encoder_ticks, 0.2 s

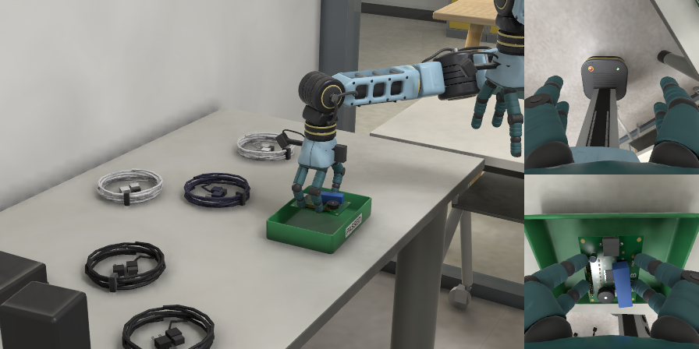R joints 58 47 -54 70 -114 93 -33, 554 -368 55, 0 0 -100, -66 -75 0, 51, tips 19 -34 122, 19 33 123, -19 34 123, -19 -35 123. L joints 109 6 -83 97 -70 96 3, 343 -65 283, 0 0 -100, 0 -100 0, 112, tips 19 66 131, 19 -66 131, -19 -66 131, -19 66 131. Torso joints 598. Camera 1026 1110 743, -22 -90 -38, -97 23 1
2711,2587,1428,2844,755,3101,1669,51,19,-34,122,19,33,123,-19,34,123,-19,-35,123,3292,2120,1105,3151,1255,3145,2082,112,19,66,131,19,-66,131,-19,-66,131,-19,66,131,598

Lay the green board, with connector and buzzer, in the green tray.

2695,2578,1420,2826,749,3073,1663,36,19,-27,120,19,20,120,-19,19,118,-19,-19,119,3292,2120,1104,3151,1255,3145,2082,112,19,66,131,19,-66,131,-19,-66,131,-19,66,131,598
